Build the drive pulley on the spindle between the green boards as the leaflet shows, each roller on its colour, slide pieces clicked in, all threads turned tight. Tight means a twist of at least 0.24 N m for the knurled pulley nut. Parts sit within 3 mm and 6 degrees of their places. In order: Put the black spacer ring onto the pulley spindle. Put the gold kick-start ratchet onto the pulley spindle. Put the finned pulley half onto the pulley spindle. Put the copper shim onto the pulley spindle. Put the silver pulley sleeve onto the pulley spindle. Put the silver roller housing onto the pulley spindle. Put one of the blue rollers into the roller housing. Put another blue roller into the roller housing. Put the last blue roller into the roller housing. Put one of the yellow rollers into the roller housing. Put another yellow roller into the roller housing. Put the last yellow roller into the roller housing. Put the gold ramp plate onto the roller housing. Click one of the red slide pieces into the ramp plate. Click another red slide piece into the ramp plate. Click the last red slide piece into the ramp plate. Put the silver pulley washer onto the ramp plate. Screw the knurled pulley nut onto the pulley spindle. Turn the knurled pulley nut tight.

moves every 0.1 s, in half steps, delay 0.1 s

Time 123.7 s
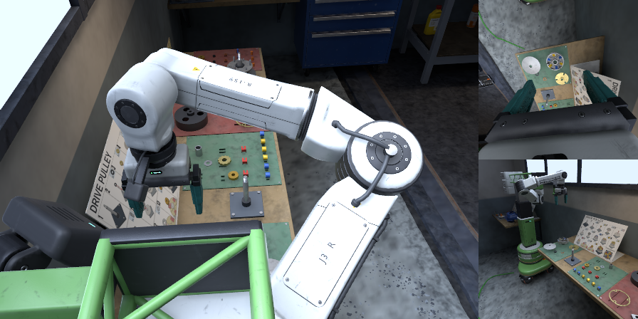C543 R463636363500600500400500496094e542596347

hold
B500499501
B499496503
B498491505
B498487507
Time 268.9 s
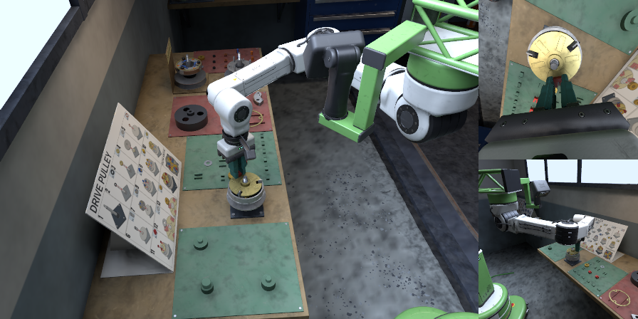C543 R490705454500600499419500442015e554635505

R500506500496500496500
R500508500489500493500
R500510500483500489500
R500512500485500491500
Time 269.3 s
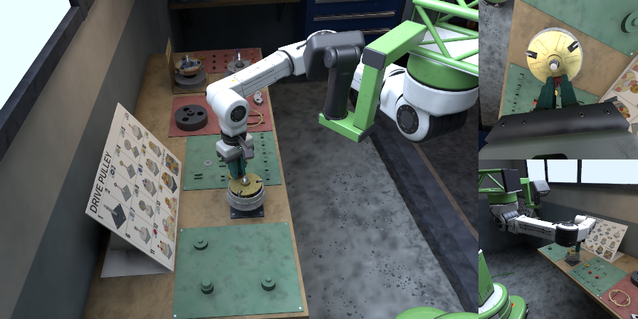C543 R490707454505600492419500441015e554638505

R500514498492500495500
R500516498496500496500
R500518498
hold
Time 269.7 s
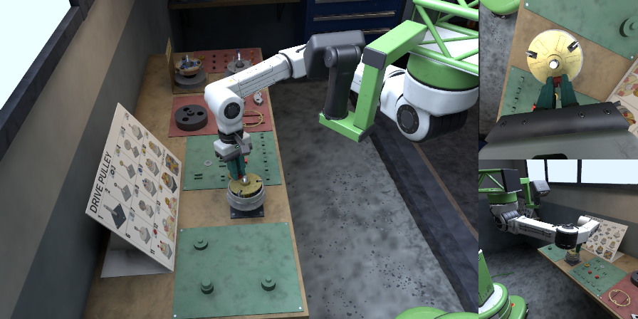C543 R490707454509599487419500441015e554640505

hold
hold
hold
hold
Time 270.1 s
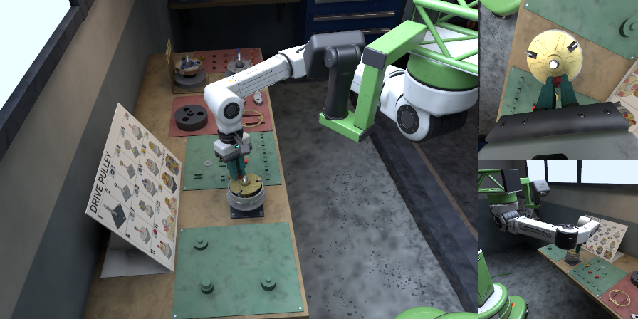C543 R490707454509599487419500441015e554640505

hold
R500508500504502502500
R502502502506506506500
R502496502515506511500
R502490500521506514500
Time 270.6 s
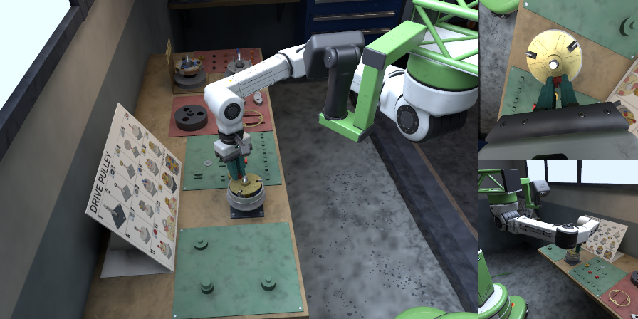C543 R490707454506599490418499443015e555638505

R500492500517504511500
hold
R500498500
hold
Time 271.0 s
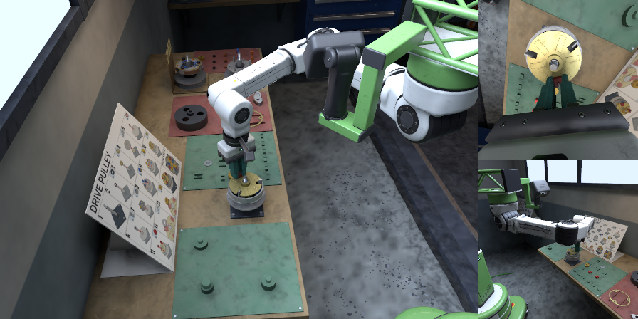C543 R490706454500600499416500445015e554635505

R500498498500500500510
R500498498500500500509
hold
hold
hold
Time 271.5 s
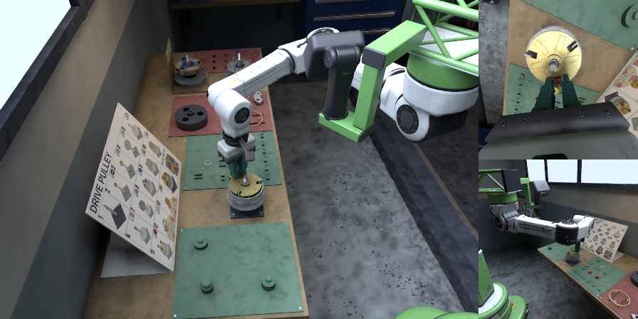C543 R490706454500600500416500445023e554635505

hold
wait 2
R502486502
R503474508500502500500
R504472528500512500500
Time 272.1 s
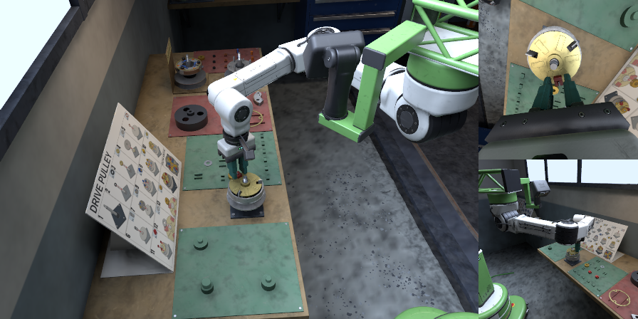C543 R490703454500600499416499445024e555634505

R508480552500522500500
R512496581500534500500
R514514601500542500504
R514530609500544500500
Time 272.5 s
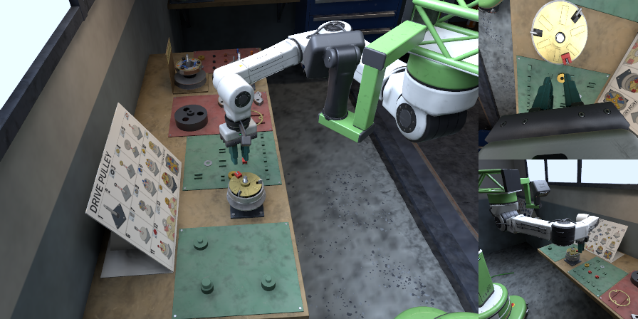C543 R492702470500600499406499466024e564633510

R514540605500542500500
R513556589502536500500
R509570568502528500500
R505572540500518500500
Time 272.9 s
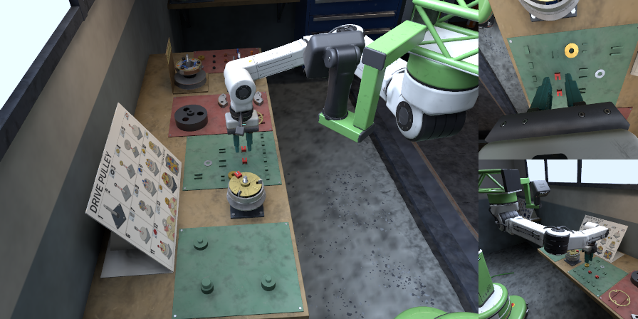C543 R494712488500600500401500490028e572637512

R503562520500508500500
R501544508e502534496
R500528502e498522496
R500512500
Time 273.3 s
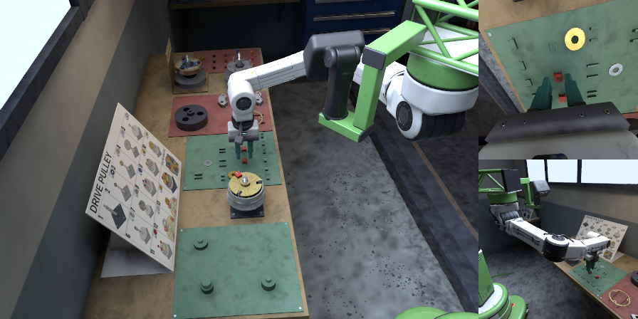C543 R495724492500600500400500496028e573646511

hold
R500500498500502500500
hold
R500500500500500500500
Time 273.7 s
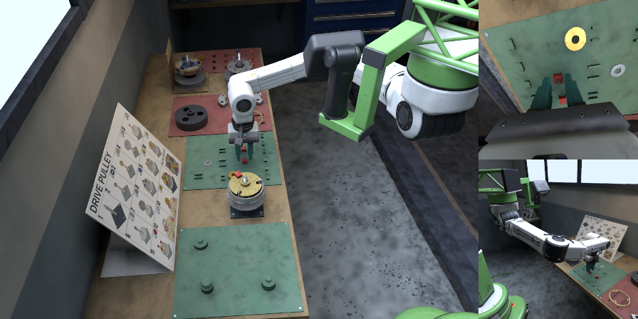C543 R495725492500600500400500496028e573646511

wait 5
R502506500
R502514500500500500480
R502518500
R500514500
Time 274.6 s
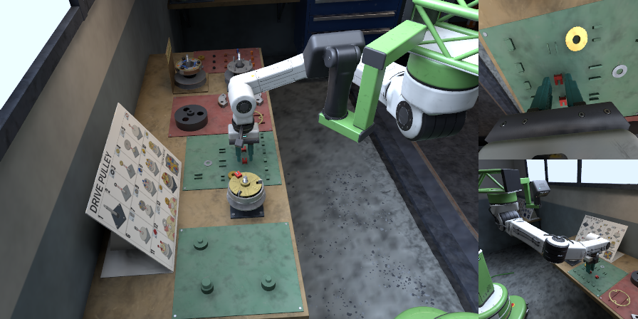C543 R495727492500600500400500496028e573647511

R500508500
hold
hold
hold
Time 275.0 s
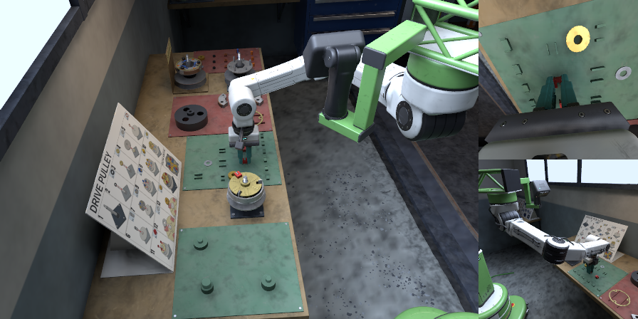C543 R495728492500600500400500496015e573648511

hold
R500484498
R500464496500502500500
R503436486500514500500
R506418469500530500500
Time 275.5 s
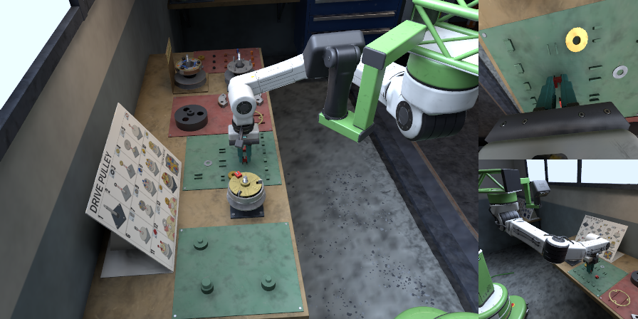C543 R495723491500600500400500498015e573644511

R512414447500552500500
R516420425500574500500
R519438412500586498500
R519454408500590498500e475486494
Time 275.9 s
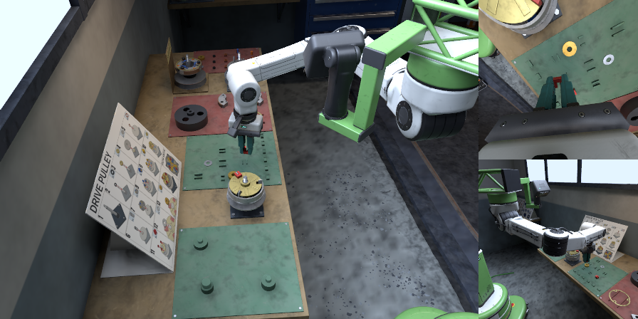C543 R498706479499600501408499540015e572635512

R519466406498592500500
R517470408498592500500
R518476414500586500500
R514482423500576500500
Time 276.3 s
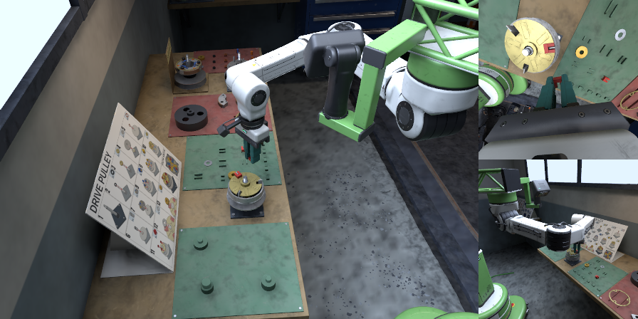C543 R502699459500600500452500588015e566633510

R513498437500562500500
R511514453498548498500
R506522471498530500500
R503522488500512500500
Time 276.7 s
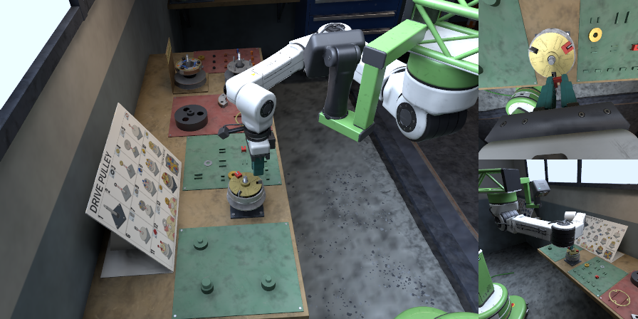C543 R504699448500600500488500599015e561634508

R502514496
hold
hold
hold
R500500500500502500500
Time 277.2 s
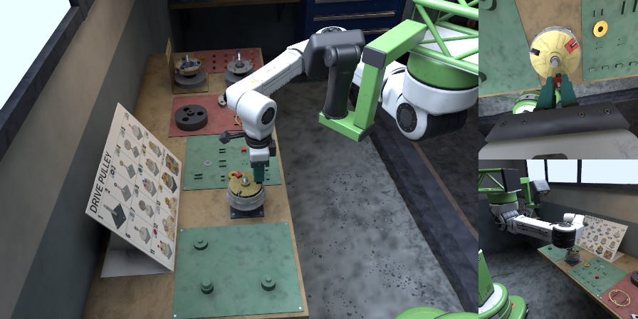C543 R505702446500600500494500600015e560636508

hold
hold
hold
R500500502500498500500
R498502504
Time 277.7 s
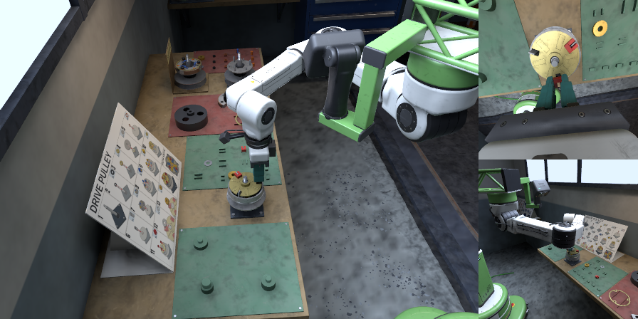C543 R505702446500600500494500600015e560636508

R498506502
R500510500
R500512498
R500510498
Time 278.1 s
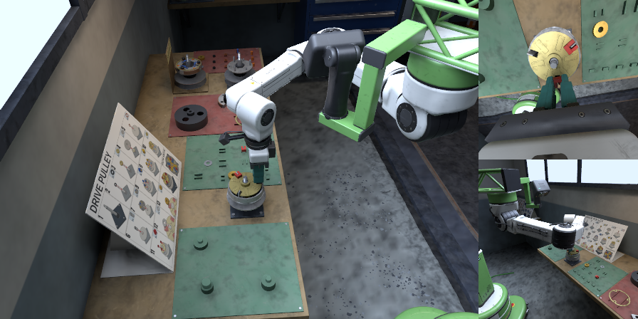C543 R505704447500600500494500600015e560636508

R500508498500502500500
R500508500
R500508500500502502500
R502508500498502506500
